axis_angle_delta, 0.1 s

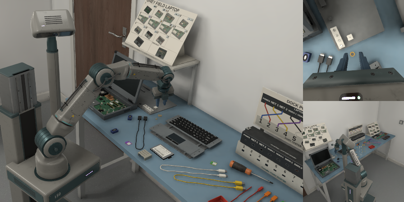R 238 620 80, -21 26 -94, 56 82 10, 31. Base. Camera 1124 -801 1013, -49 73 -48, 80 59 8

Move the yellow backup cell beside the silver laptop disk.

position: -0.1 0.3 -1.2; rotation: -0.14 0.44 -0.89 13.0
base: 0.0 0.0 0.0
